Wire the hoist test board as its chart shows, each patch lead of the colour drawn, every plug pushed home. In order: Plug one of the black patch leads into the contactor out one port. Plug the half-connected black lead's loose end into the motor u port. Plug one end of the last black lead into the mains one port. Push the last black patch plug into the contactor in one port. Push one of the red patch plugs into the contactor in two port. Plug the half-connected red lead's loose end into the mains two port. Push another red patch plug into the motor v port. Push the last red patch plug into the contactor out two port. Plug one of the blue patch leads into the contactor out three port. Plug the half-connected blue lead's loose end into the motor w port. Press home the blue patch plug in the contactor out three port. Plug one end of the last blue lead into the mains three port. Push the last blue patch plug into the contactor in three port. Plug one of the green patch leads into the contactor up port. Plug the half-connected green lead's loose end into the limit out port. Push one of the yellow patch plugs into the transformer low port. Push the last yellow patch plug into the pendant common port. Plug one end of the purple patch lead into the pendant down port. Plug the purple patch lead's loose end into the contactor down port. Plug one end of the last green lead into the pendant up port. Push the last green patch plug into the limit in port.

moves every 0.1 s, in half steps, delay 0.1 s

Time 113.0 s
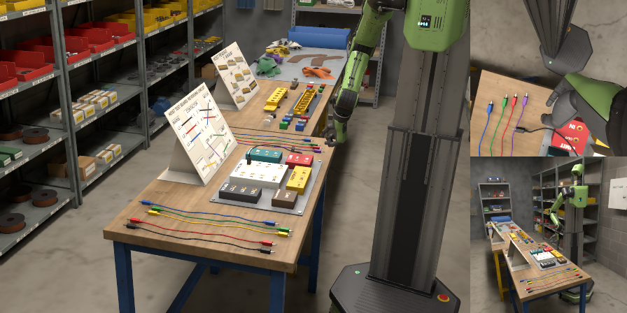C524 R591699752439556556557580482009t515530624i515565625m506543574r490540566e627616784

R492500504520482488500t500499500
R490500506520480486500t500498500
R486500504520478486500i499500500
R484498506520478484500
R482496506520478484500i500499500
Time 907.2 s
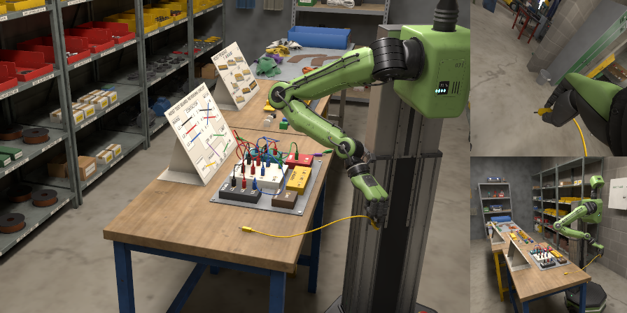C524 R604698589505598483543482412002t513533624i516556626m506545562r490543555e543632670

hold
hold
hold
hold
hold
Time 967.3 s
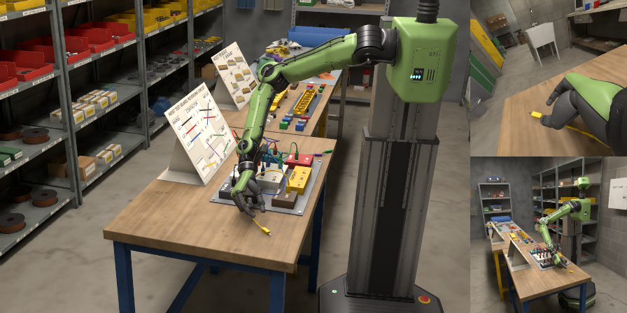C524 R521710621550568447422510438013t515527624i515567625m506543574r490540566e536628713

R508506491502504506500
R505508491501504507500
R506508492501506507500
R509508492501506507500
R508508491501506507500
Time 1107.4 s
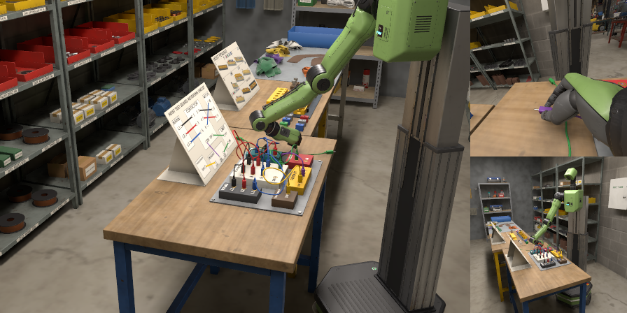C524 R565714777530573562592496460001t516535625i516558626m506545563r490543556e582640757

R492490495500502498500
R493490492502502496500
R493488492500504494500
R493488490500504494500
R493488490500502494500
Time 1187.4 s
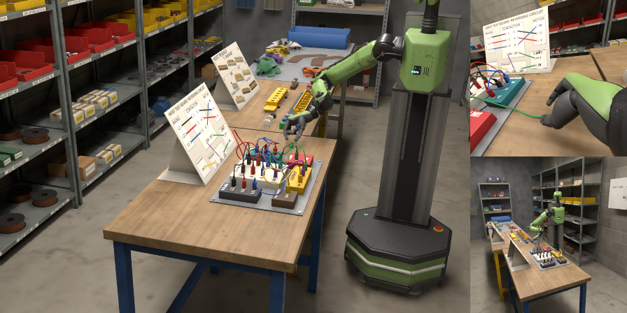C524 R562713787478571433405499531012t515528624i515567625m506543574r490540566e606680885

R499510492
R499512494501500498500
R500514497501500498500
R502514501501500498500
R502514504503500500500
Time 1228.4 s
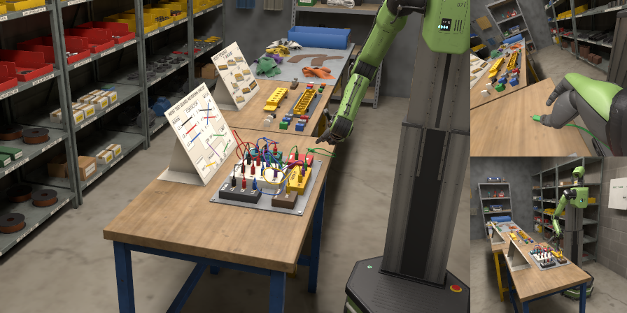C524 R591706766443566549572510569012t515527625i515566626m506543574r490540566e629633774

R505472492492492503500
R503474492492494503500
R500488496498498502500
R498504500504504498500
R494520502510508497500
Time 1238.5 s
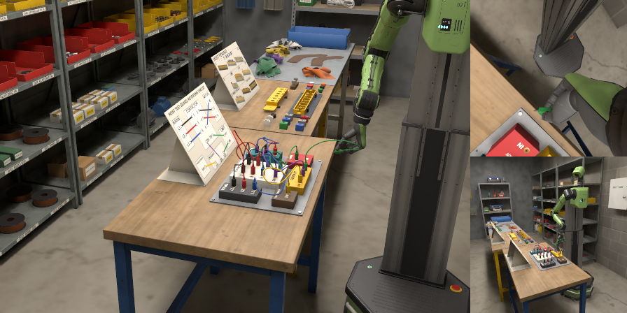C524 R605705735424564500564576490002t514534625i516557626m507546563r490543556e643618795

R499492484464506502500t502514496i502487496
R497490486464506500500
R495490488464506498500t502513496
R493490489464506496500t502512496
R491490491464504494500t502513496i503485495
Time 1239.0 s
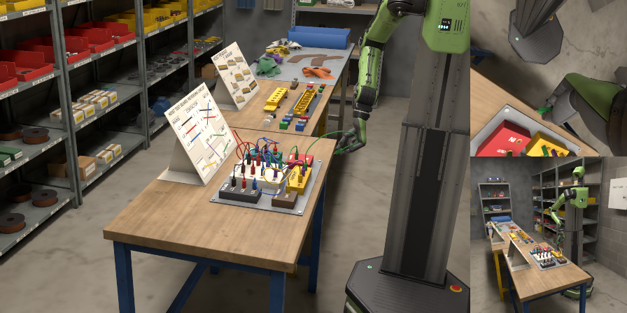C524 R604702731423562484563568462002t514535625i516557626m507545563r490543556e638610801

R488492495464502492500t502512496i502487495
R484492499465500490500
R480492503467498486500t502513496i502486495
R474490506469498482500t502516495i503484494
R467490510471496480500t502518494i503482493
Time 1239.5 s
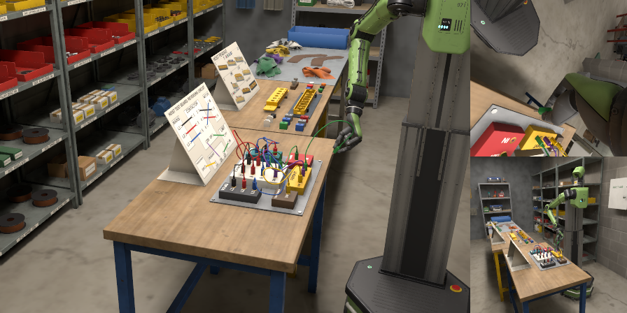C524 R600700730429562466568546443002t514534625i516557626m507545563r490543556e625601805

R461490515473492478500t503521493i503480492
R455486517476490476500t503523491i504478490
R453482519480490475500t504525490i505476489
R451476519482490473500i505475489
R451472517486490471500
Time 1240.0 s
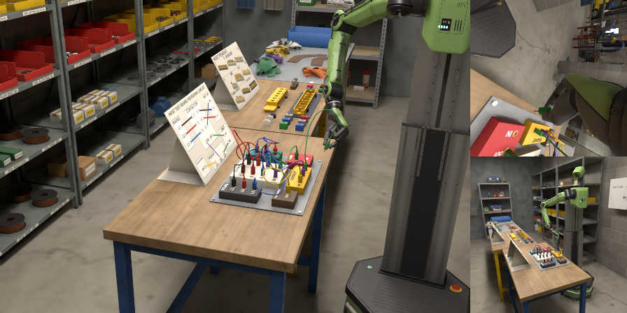C524 R590696733447566448579517441001t514535624i516557626m507545563r490543556e605592801

R453468515488492471500
R453470513492494471500
R453474509494500476500
R462490499497508484500
R472506494499516492500
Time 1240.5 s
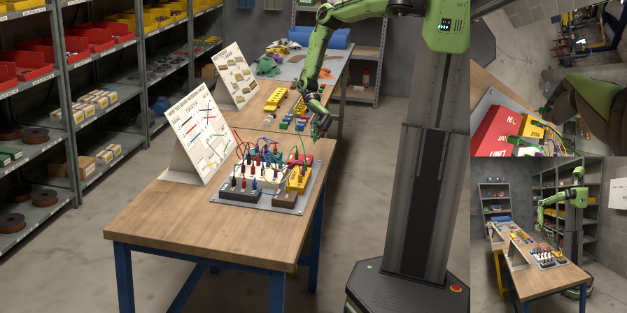C524 R578689737467573440583492444001t514535624i516557626m507545563r490543556e594588795

R485522491500520498500t503518494i503482493
R491530491502524502500t502512497i502487496
R495536492502526504500
R497536492502526502500
R501534492502522500500t502514496i502486495
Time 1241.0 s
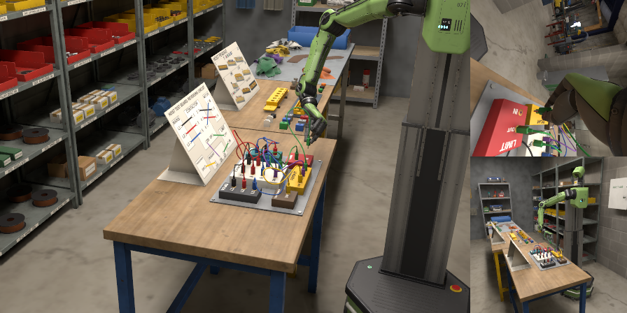C524 R574696735456573448570492429002t514534625i516557626m507545563r490543556e601597796

R502530494500518500500
R504522496500514500500
R504516496500510500500
R502508498
R500504500
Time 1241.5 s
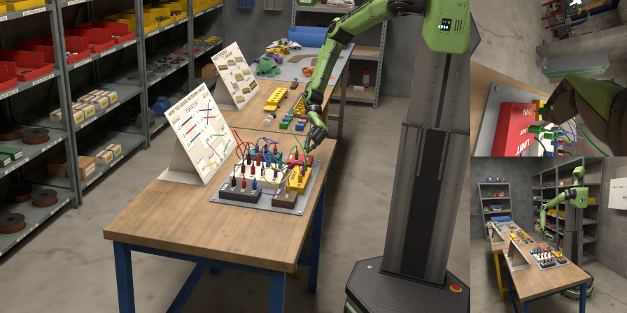C524 R574702734449573455560491420002t514534625i516557626m507545563r490543556e607603796

hold
hold
R498502498500504498500
R496506494500506498500
R497506492500506498500
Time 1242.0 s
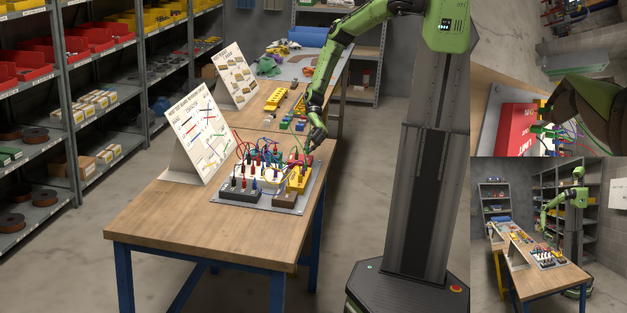C524 R574703733449574456558491419002t514534625i516557626m507545563r490543556e608604796

R498506494500504500500
R498506494500504500500
R498506494500504500500
R498504494500504500500
R500504496
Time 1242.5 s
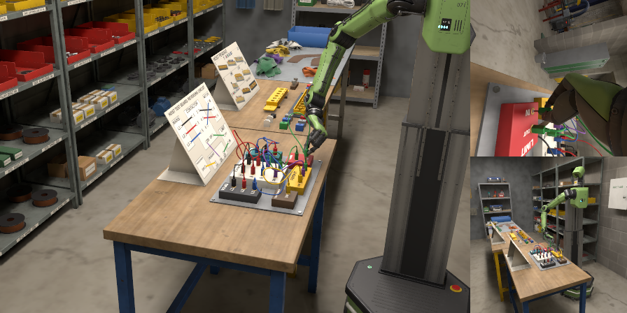C524 R573704732447574458554491417002t514534625i516557626m507545563r490543556e609606795

R500504496500502500500
R500504498500502500500
R500504498500502500500
R500504500500502500500
R500504500
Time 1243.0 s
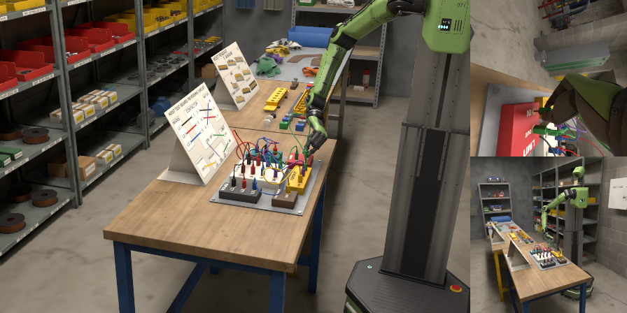C524 R573705731446574459553491415002t514534625i516557626m507545563r490543556e610607795

R500504500500502500500
hold
hold
R500500502
hold
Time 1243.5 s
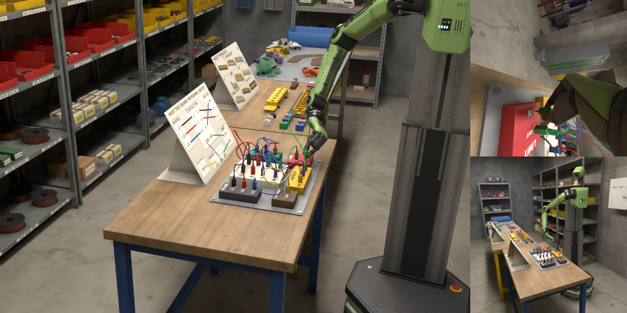C524 R573706731446574459552491415002t513534625i516557626m507545563r490543556e610608794

Rt503518494i503482493
R500504500498502500500
R500510500498504502500t503521492i504479491
R500510502t504520493i504480492
R500508502500504500500t504523492i504477491
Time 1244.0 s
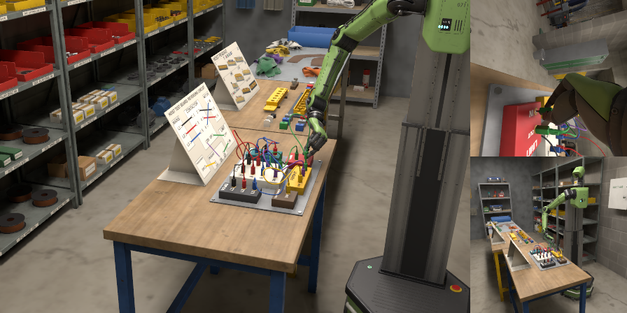C524 R573707731445573459551490414001t513535625i517557626m507545563r490543556e612609794

R498508502t504525490i503473488
R498508504502504500500t505528488i500471486
R498506504t507530486i503468483
Rt509533485i506465481
R496504504i506465481
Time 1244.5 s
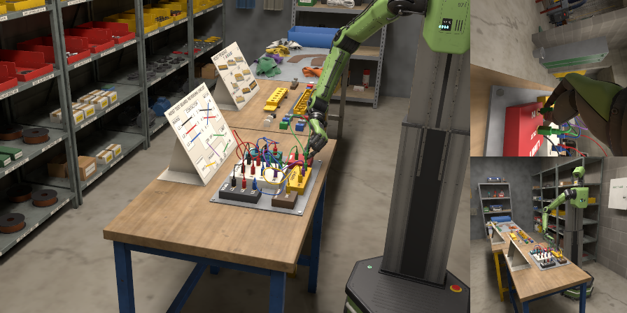C524 R573708731444573460549490414000t509537624i517557626m507545563r490543556e612610794

hold
hold
hold
hold
hold
R494500506502498500500
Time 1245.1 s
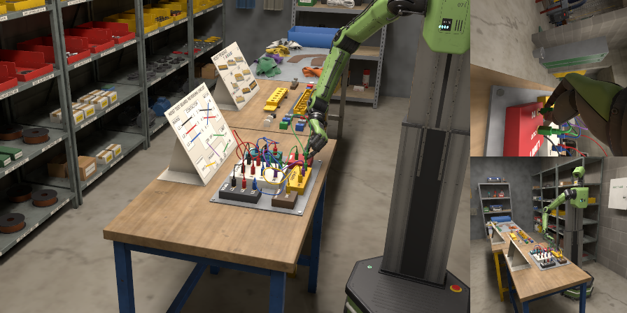C524 R573708731445573460549490414000t509537624i516557626m507545563r490543556e613610794

R492496505t509531486i506467483
R494496506500498500500
Rt507531487i506468484
R498500502
R498502500
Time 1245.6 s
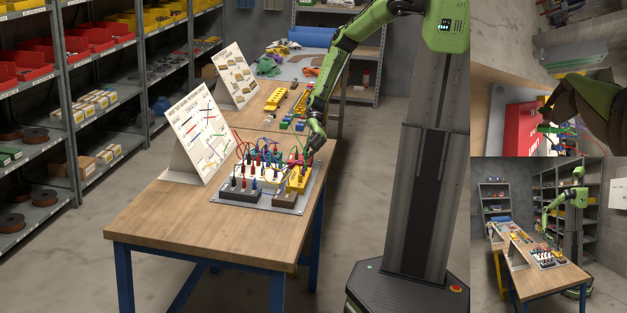C524 R572707732445573459550490414000t512536625i516557627m507545563r490543556e612609794

Rt506530487i506469485
R500504502
R500504504502500500500
R500504506
R498506504502502500500
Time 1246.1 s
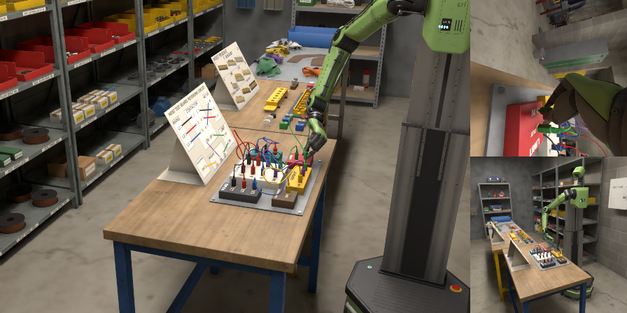C524 R573707732445573460550490414000t512536625i516557627m507545563r490543556e612610794

hold
R496506502
hold
hold
hold
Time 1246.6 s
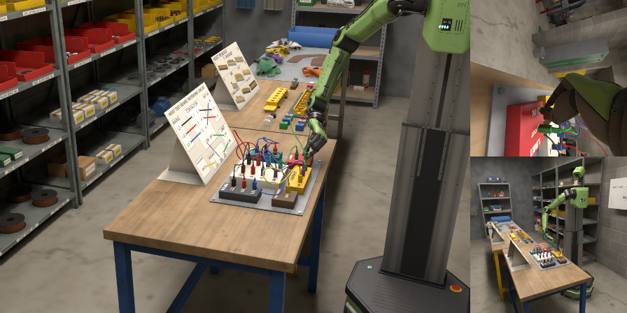C524 R573708732445573460549490414000t511536624i516557627m507545563r490543556e612610793

hold
hold
R500502504t508533485i507465482
Rt508534484i507464481
R500504504
R500506506502502500500i507464481
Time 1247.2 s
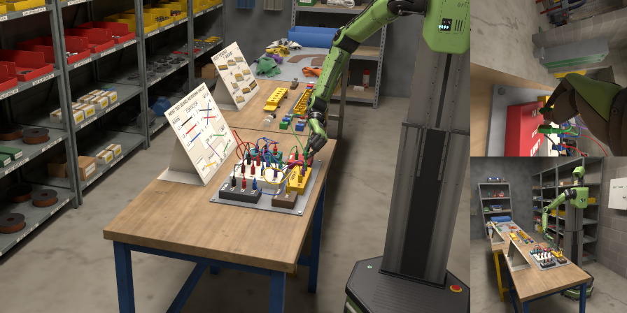C524 R573708732445573460549490414000t511536624i516557627m507545563r490543556e612610794

R499510508
R499512508502504500500
hold
R495510508
hold
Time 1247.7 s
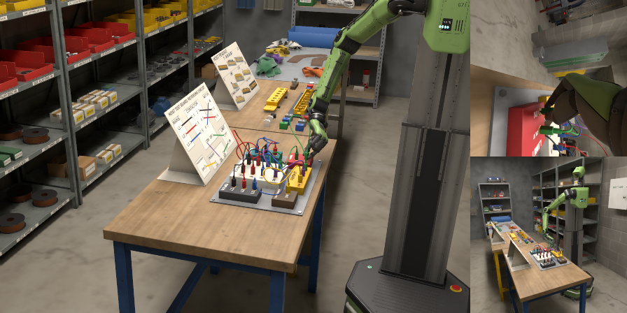C524 R574708732444573460548490413000t508537624i516557627m507545563r490543556e613611793

R495510508
hold
R495508508504502498500
hold
hold
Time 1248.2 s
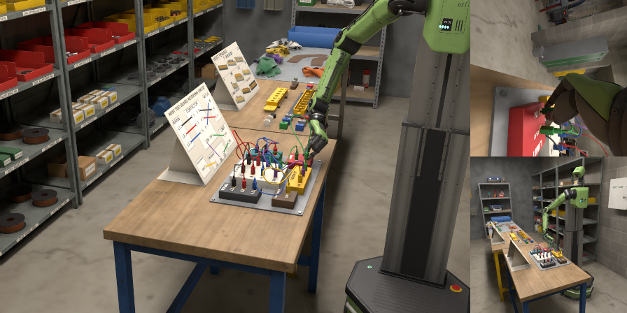C524 R574709732444573461548490413000t506538623i516557627m507545563r490543556e613611793

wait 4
R496502506502500500500
R494498504500498500500i507465482
R496498502t511523491i505474488m500500502r500499502
Rt508505498i501494496m500498507r500499505
Rt507492500i499507498m500499507r500497507
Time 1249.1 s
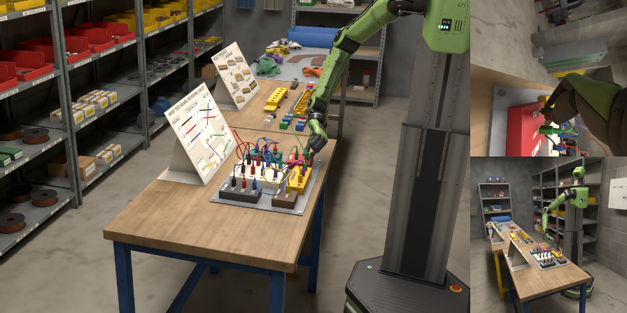C524 R573708732445573460549489413000t509536624i516558626m507545565r490542558e613611793

Rt507490500i499509499r500498508
Rt506490500i499509499m500500502
Rt501495500i499505500m500500502
Ri500501500
Rt499501501m499500502
Rm499500502
